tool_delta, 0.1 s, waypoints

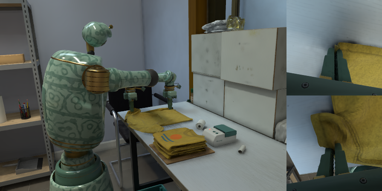R -101 440 1447, -1 100 1, 37 1 -93, 5. L 158 457 1503, 0 100 0, 36 0 -93, 3. Base. Camera 1228, -1 24 97, 100 6 0

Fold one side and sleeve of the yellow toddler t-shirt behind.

R496505490500500500502 L500502495500501500502 B500500500
